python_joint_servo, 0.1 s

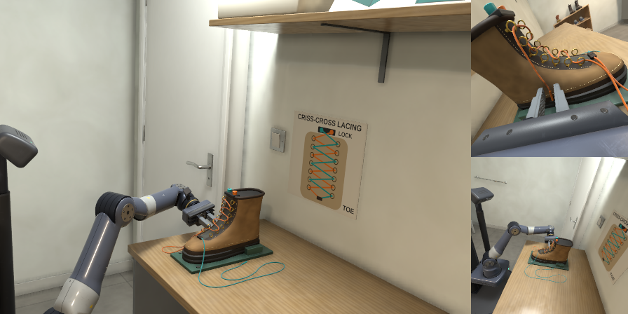R joints -28 40 51 -74 107 108, 581 50 79, 17 -95 -26, -97 -12 -20, 20. Torso joints 172. Base. Camera -204 -1167 642, 56 80 -21, 83 -56 6
arm.servo_j([-0.496, 0.704, 0.886, -1.288, 1.874, 1.882])
arm.gripper.move(0.020)
torso.move(0.172)
base.move(0.000, 0.000, 0.000)

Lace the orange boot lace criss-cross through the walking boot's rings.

arm.servo_j([-0.482, 0.743, 0.811, -1.319, 1.932, 1.885])
arm.gripper.move(0.018)
